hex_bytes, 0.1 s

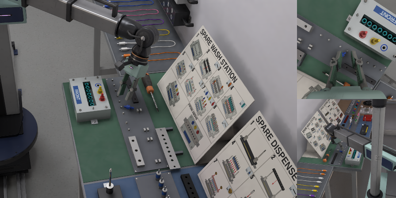R 10 1067 1226, -27 92 -28, -74 -2 67, 26. Base. Camera 1137, 6 66 75, 100 -9 0

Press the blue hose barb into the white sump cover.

7D37D780F7757999F2BB5800800800
